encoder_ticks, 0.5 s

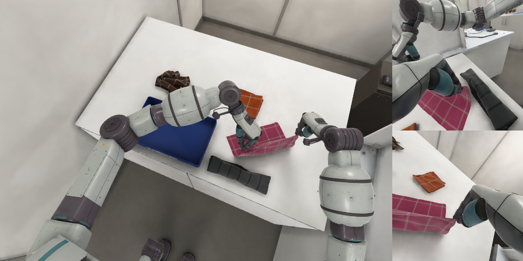R joints 90 45 -47 82 68 -71 3, 886 -300 936, -6 6 -100, 92 40 -3, 0, tips 11 56 151, 27 57 153, 9 56 78. L joints 100 19 -68 74 111 -78 -39, 727 -109 935, -35 -10 -93, 5 99 -13, 0, tips 19 -50 154, 25 -67 156, 9 -56 78. Torso joints 405. Base. Camera 404 -83 1847, 30 20 -93, 45 -89 -4
3068,2559,1517,2979,2822,1240,2084,0,11,56,151,27,57,153,9,56,78,3187,2267,1276,2892,3314,1162,1604,0,19,-50,154,25,-67,156,9,-56,78,405,0,0,2048

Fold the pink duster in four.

3100,2504,1486,2900,2836,1224,2063,0,22,65,149,28,51,150,9,56,78,3183,2250,1278,2814,3356,1092,1479,0,22,-65,150,27,-52,151,9,-56,78,405,0,0,2048
